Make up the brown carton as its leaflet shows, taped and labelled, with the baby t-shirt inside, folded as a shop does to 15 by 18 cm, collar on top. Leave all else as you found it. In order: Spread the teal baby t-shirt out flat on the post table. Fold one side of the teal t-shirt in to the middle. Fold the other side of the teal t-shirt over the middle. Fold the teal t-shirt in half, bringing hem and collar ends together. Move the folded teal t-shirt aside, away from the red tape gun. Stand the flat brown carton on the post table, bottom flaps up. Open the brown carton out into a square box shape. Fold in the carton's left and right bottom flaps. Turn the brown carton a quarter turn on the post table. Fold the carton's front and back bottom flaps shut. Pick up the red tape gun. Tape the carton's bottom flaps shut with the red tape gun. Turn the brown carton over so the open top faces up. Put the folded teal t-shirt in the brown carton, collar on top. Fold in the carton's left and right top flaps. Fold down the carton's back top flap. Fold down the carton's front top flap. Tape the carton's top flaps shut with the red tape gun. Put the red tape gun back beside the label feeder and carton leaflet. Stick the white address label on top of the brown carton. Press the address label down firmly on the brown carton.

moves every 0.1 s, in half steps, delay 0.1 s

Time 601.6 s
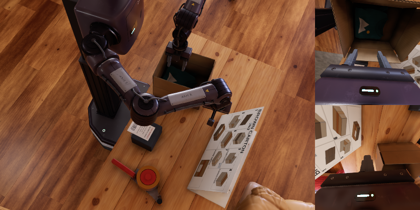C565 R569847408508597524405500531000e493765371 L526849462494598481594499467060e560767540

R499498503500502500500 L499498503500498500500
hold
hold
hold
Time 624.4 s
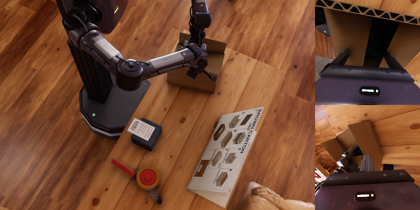C565 R551850459509593536450536421000e479761403 L548881488496599485598500480106e542779565

R508494510493474492500
R506494511495478491500
R505494509495480493500
R503496508496482495500
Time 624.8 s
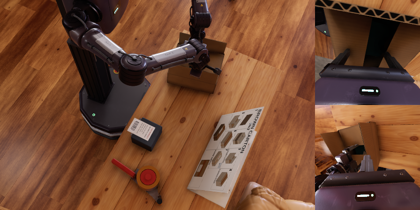C565 R553850460509594534467535412000e482758406 L548881488497599485598500480106e542779565

R503496508496488495500
R503498508496492495500
R501498508499494496500
R500498506
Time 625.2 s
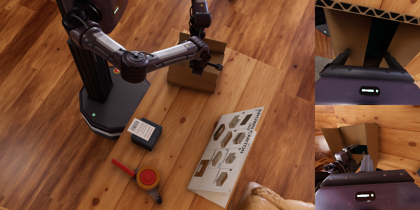C565 R554849462509594533475534409000e483758408 L548881488497599485598500480106e542779565

R500500506500498500500
R500504506
R500508506
R499508504
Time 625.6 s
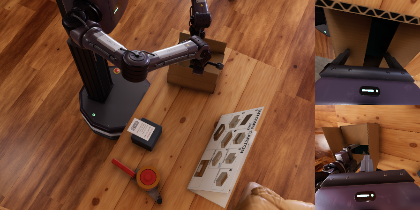C565 R554850463509594533476534409000e484758409 L548881488497599485598500480106e542779565

R499508504
R499508504
R499508504
R498506505
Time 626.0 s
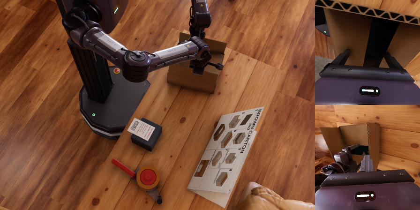C565 R555852463509594533476534409000e485759409 L548881488497599485598500480106e542779565

R498504505
R497502503
hold
hold
hold
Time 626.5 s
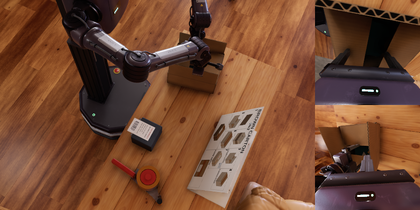C565 R554853464509594533476534409000e485760409 L548881488497599485598500480106e542779565

R498500501
R497502499
R497502497
R496504495
R497506497
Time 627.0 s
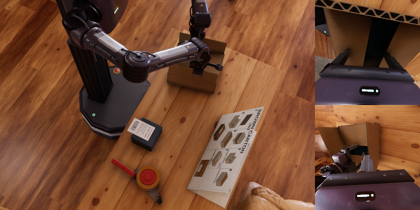C565 R554854463509594533476534409000e484760409 L548881488497599485598500480106e542779565

R497506499
R498508501
R498510501
R498508501
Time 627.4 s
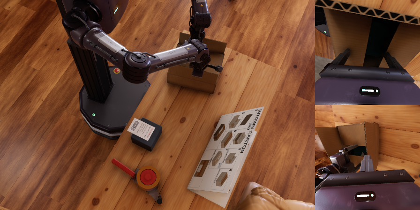C565 R554856462509594533476534409000e485761409 L548881488497599485598500480106e542779565

R499508503
R498510501
R498512501
hold
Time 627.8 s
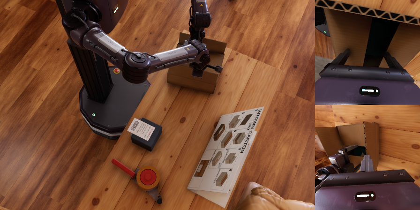C565 R554856463509594533476535409000e485762409 L548881488497599485598500480106e542779565

R500500500500500500500 L500500500500500500500
hold
hold
R496500501
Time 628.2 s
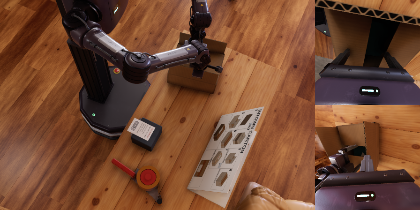C565 R554856463509594533476535409000e485762409 L549880488496599485598500480106e542779565

hold
hold
R496502501498500501500
hold
R497504503
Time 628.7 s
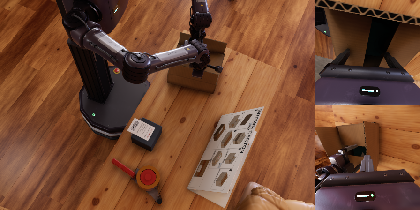C565 R554856463509594533476534409000e485761409 L549880488496599485598500480106e542779565

R497506503
hold
R497508503499502503500
R498510505
